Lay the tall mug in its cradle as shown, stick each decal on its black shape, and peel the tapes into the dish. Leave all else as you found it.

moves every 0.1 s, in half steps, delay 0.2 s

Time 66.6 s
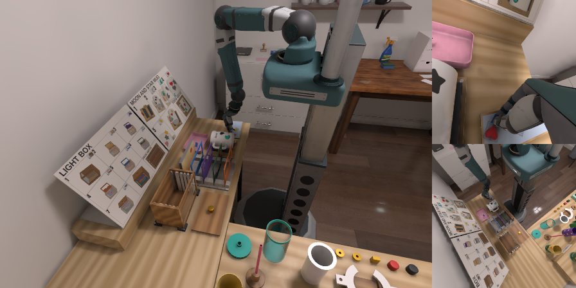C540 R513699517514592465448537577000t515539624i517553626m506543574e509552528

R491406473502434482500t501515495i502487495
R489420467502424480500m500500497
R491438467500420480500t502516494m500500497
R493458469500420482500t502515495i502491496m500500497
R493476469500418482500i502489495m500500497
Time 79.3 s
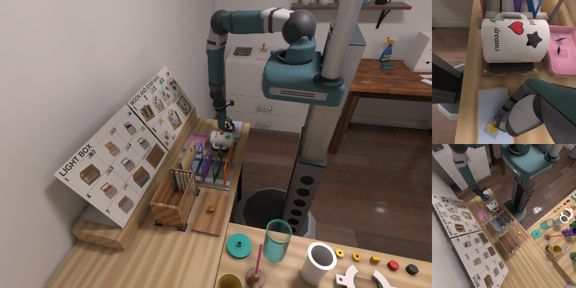C540 R517702522567572520447565445000t515538624i516555625m507543574e505560523

Rt500501500
Rt501504498i501495498m500500499
Rt501509496i501490496m500500497
Rt502513495i502488495
Rt501512496m500500497
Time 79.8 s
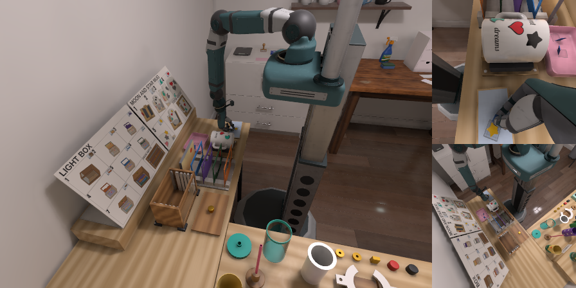C540 R517702522567572520447565445000t515540624i517552625m507543574e505560523

R502484502500502500500m500500497
R502454504502508500500m500500497
R509444511504528496500m500500497
R520458520507558489500m500500497
R527474528509578485500
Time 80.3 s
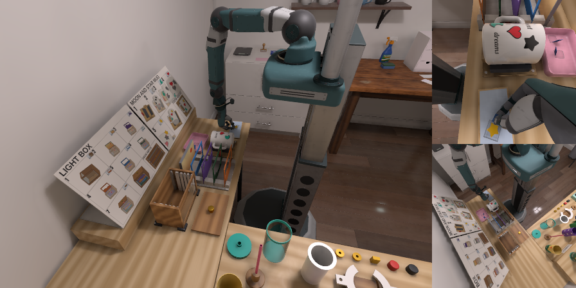C540 R517696523568571518444566449000t515541624i517552625m507543569e506552525

R527482530510582483500m500500497
R529486527510582483500
R529486527510580483500
R531486527508580483500m500501498
R531486525508580481500
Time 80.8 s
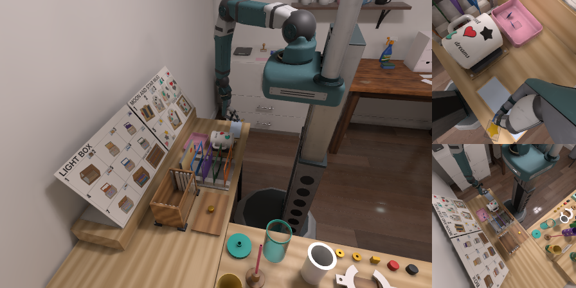C540 R526689529573561469436577502000t515541624i517552625m507543565e518548537

R532486523508582481500
R534486521508582479500
R536484521506582479500
R536484519506580479500
R538484516506578477500
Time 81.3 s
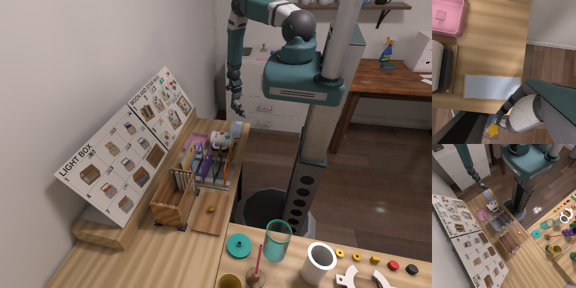C540 R534685534541554427472584546000t515541624i517552625m507544563e534545546

R537484512506580477500
R537484510504580476500
R539482510504580476500
R539482508501578474500
R539482506501578474500t502511496
